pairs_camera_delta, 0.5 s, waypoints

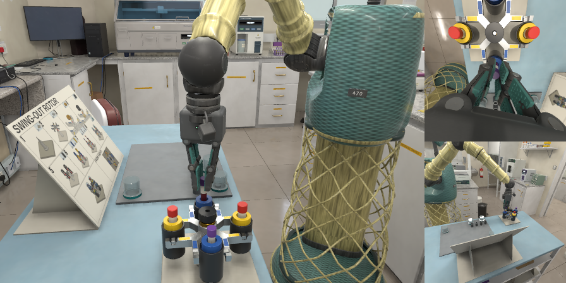R -18 74 648, -1 93 37, -98 -7 16, 11. Camera 475, 1 -93 -37

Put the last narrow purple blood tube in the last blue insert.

position x=+0 y=+23 z=+9 rotation rx=-0.1 ry=-0.1 rz=+0.2 grip=-11
